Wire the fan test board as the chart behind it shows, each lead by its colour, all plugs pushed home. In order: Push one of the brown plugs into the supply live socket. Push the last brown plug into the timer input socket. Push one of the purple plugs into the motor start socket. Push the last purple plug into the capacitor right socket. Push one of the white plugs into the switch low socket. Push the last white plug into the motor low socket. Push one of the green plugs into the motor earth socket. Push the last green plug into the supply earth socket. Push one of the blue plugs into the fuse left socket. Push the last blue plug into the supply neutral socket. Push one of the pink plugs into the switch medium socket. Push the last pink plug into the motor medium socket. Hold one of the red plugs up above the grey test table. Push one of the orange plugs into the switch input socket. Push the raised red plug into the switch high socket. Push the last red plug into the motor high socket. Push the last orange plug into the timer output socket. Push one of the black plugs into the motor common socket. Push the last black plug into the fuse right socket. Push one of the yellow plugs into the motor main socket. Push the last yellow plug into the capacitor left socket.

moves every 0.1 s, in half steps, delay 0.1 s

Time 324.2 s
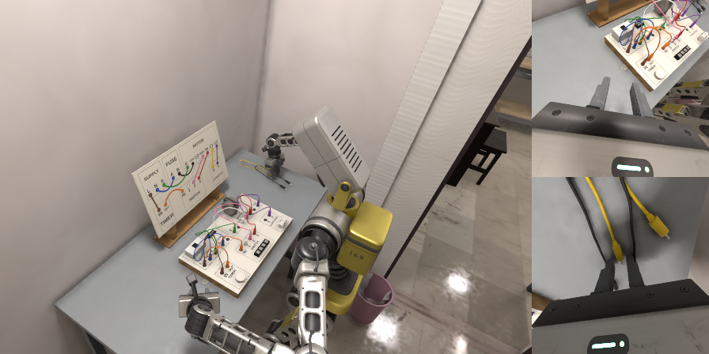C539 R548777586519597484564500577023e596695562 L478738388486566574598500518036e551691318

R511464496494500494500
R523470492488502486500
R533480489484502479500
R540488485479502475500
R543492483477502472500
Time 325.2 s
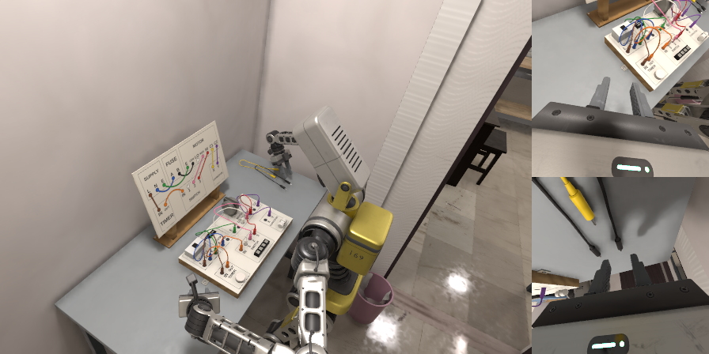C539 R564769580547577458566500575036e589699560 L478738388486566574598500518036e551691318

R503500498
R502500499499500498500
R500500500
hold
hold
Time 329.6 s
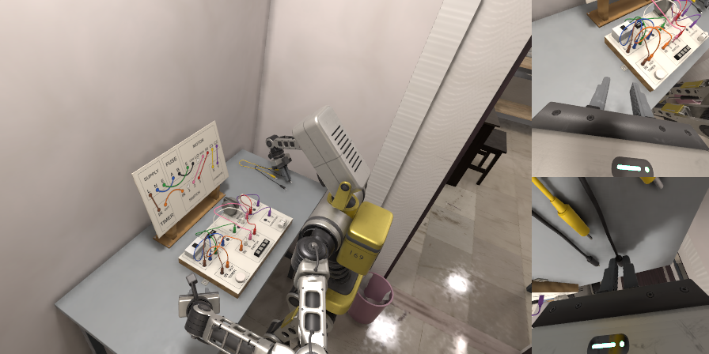C539 R564771581546579460566500575010e588701559 L478738388486566574598500518036e551691318

R492444527511488519500e546446518
R491444537516482528500e558448518
R489448545520476535500e566454516
R487448551521474538500e568460510
R485448552522472540500e566466507
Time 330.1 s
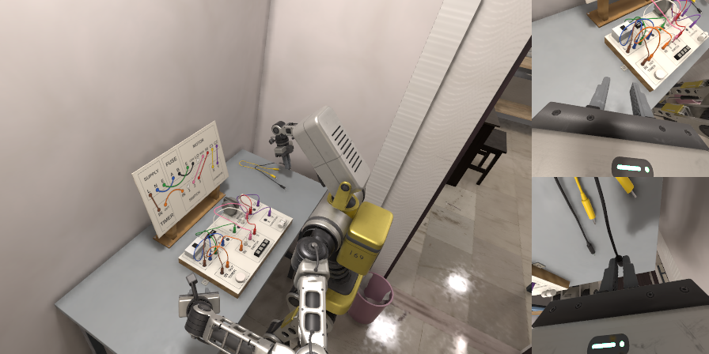C539 R561757593526595481549504587010e603688564 L478738388486566574598500518036e551691318

R484446550522474540500e564472503
R484444546521476538500e562482500
R484440541520480535500
R485434534516484532500
R483428523512490530500
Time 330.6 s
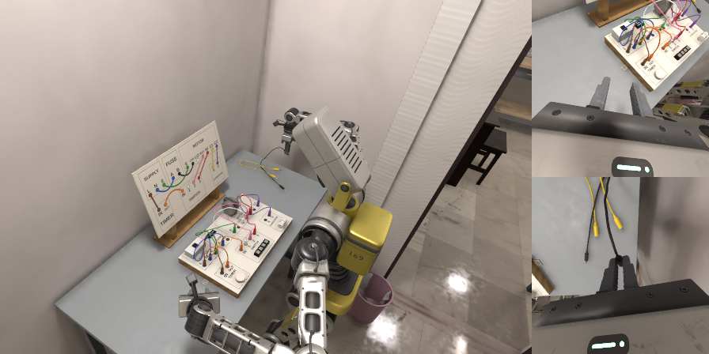C539 R557742603498600500532501595010e618683563 L478738388486566574598500518036e551692318

R484424516510496526500
R482424512508500523500
R484422512508500523500
R484422512508500523500
R485420511506500524500
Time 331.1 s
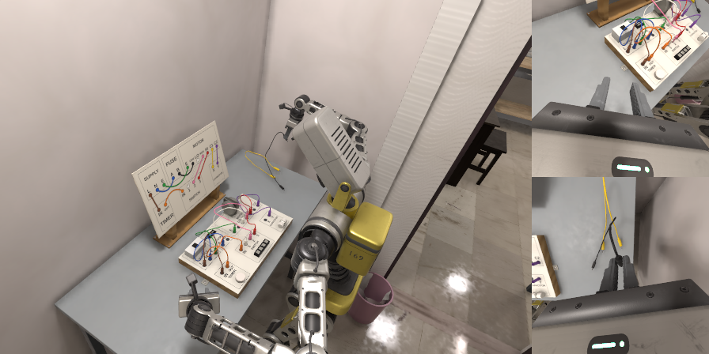C539 R553722606476597508530499595010e625681562 L478738388486566574598500518036e551692318

R483420510506500524500
R483420510506500524500
R483420510508500523500
R485420511508500523500e505482497
R485420511506500524500
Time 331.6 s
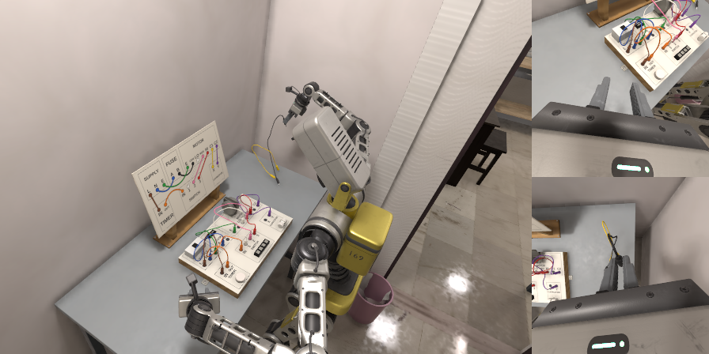C539 R548698609454587515530500595010e627679561 L478738388486566574598500518036e551691318

R483418510506500524500
R483420510508500523500
R483418510508500523500
R485418511507500526500
R485418511507500526500
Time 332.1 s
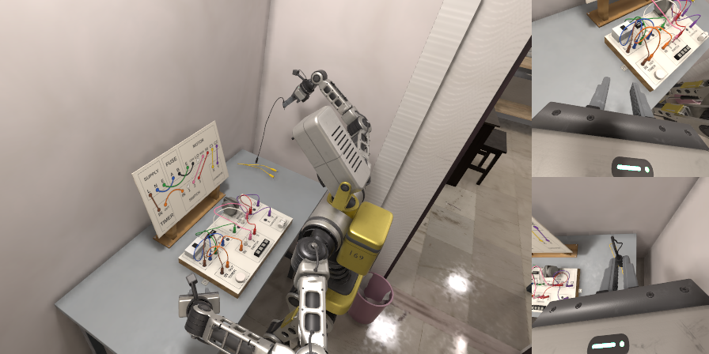C539 R544676612436574520530500595011e625675561 L478738388486566574598500518036e551691318

R485418511508502523500
R484418509508500523500
R486426508507500521500e491478496
R491438508505500518500
R494456506505500513500
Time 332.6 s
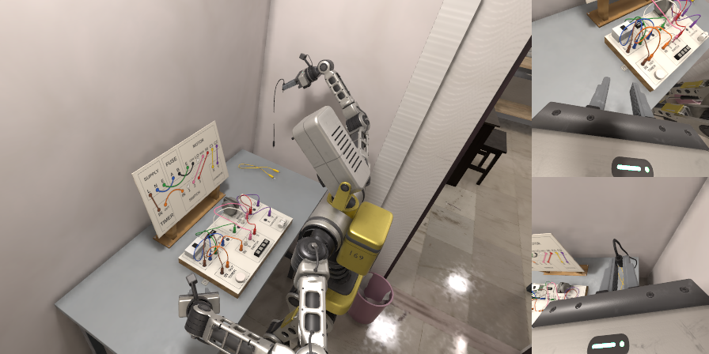C539 R541657614424560524530500595011e622670560 L478738388486566574598500518036e551691318

R495472503502500508500
R497486502500500504500
hold
hold
hold
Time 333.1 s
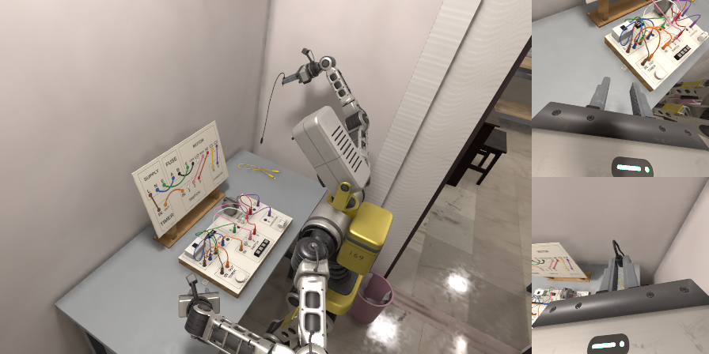C539 R540655615422557524530500595011e621669560 L478738388486566574598500518036e551691318

R500500500
hold
hold
hold
hold
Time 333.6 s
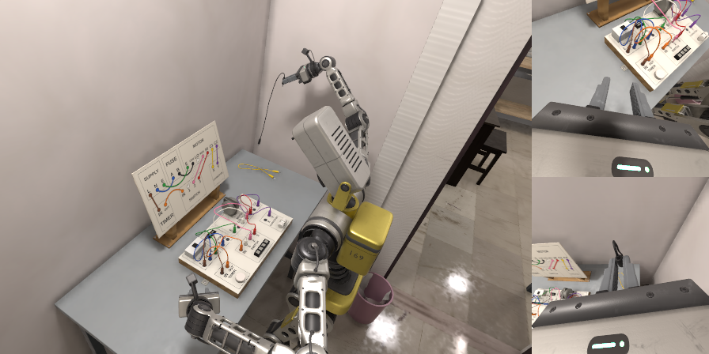C539 R540655615422557524530500595011e621669560 L478738388486566574598500518036e551691318

hold
hold
hold
hold
hold
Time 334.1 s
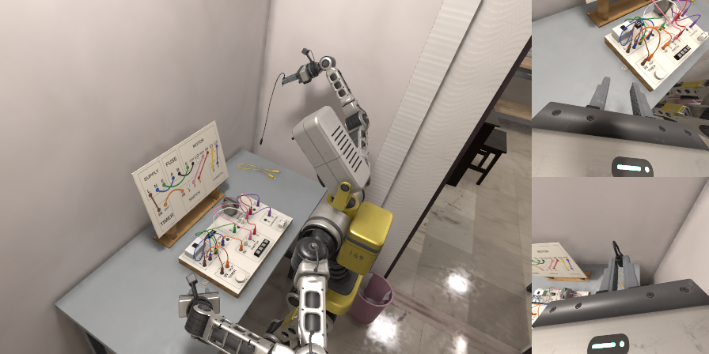C539 R540655615422557524530500595011e621669560 L478738388486566574598500518036e551691318

hold
hold
hold
hold
hold
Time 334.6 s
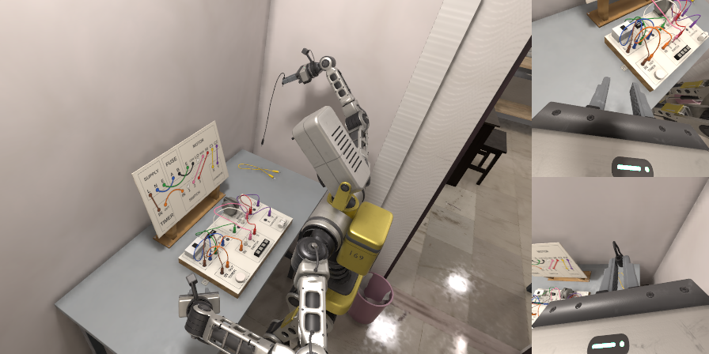C539 R540655615422557524530500595011e621669560 L478738388486566574598500518036e551691318

hold
hold
hold
hold
hold
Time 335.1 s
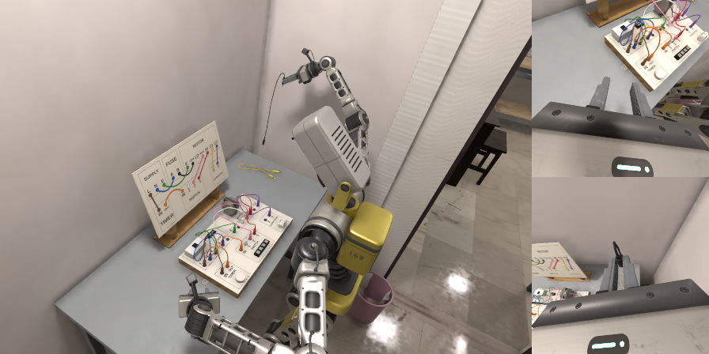C539 R540655615422557524530500595011e621669560 L478738388486566574598500518036e551691318

hold
hold
hold
hold
hold
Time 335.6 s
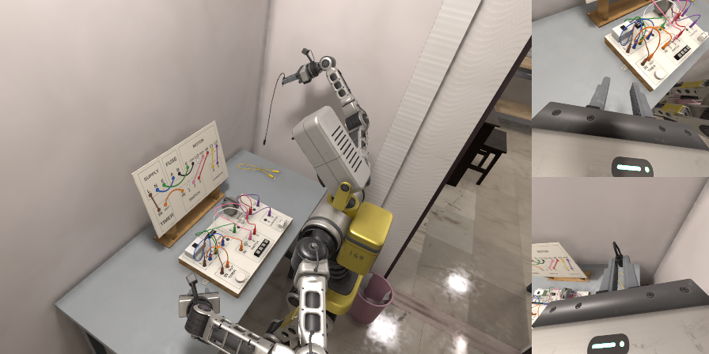C539 R540655615422557524530500595011e621669560 L478738388486566574598500518036e551691318

hold
hold
hold
hold
hold
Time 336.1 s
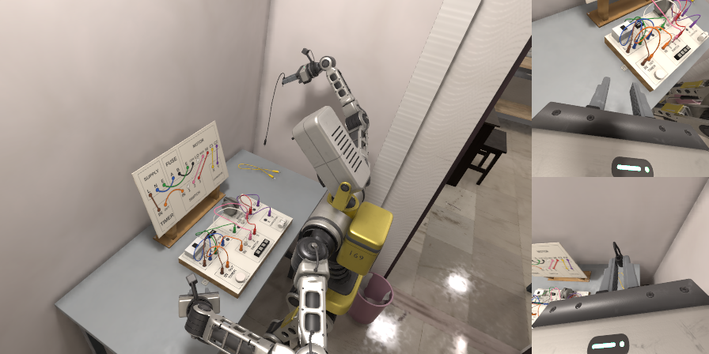C539 R540655615422557524530500595011e621669560 L478738388486566574598500518036e551691318

hold
hold
hold
hold
hold
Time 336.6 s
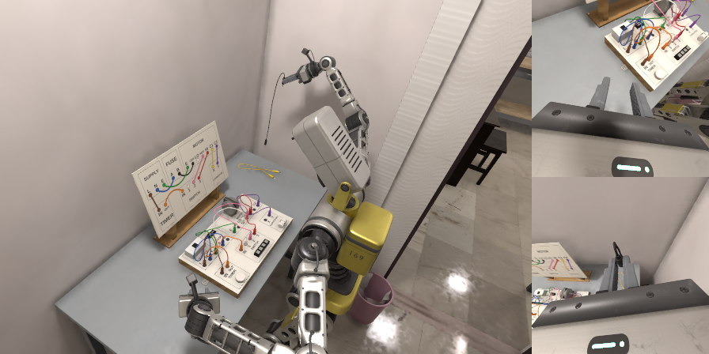C539 R540655615422557524530500595011e621669560 L478738388486566574598500518036e551691318

hold
hold
hold
hold
hold
hold
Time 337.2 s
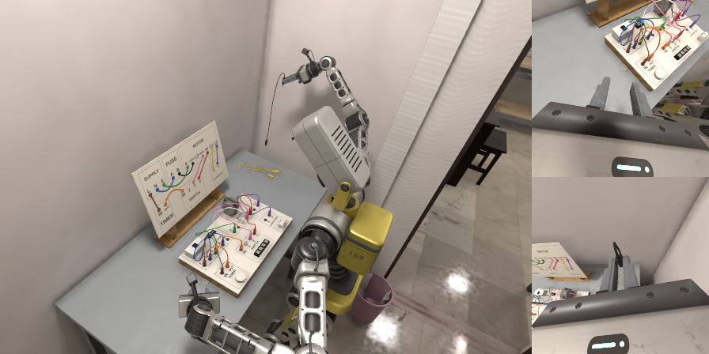C539 R540655615422557524530500595011e621669560 L478738388486566574598500518036e551691318

hold
hold
R500506491
R502514478500502500500
R504526461
R505536444499502498500
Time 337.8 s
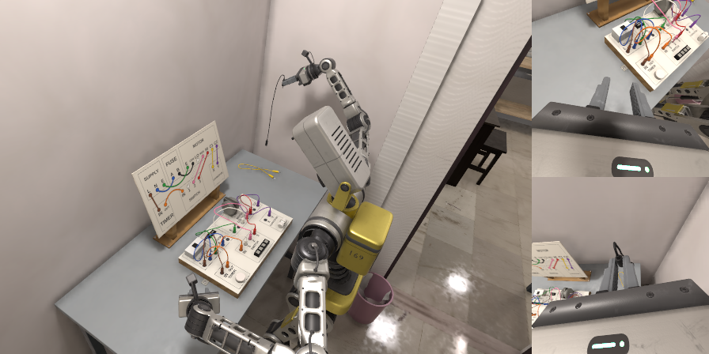C539 R540658610422557525531500595011e626672560 L478738388486566574598500518036e551691318

R507548427498504497500
R508554415498504497500
R507558409498504497500
R507558409498502497500
R503558411498502497500
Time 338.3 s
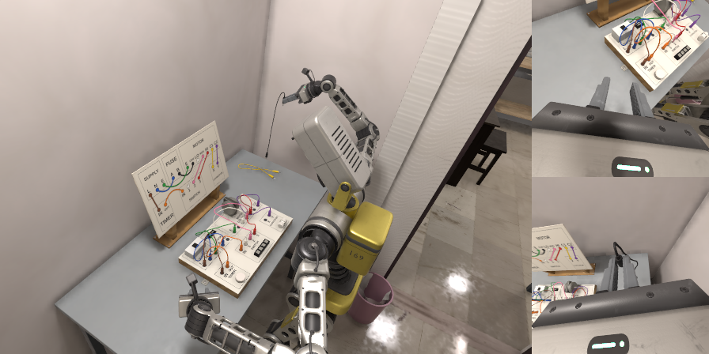C539 R542672588425560528535500594011e639683558 L478738388486566574598500518036e551691318

R500558413497504495500
R496558415497504495500
R491558418498504497500
R484558422498504497500
R477558426498504497500
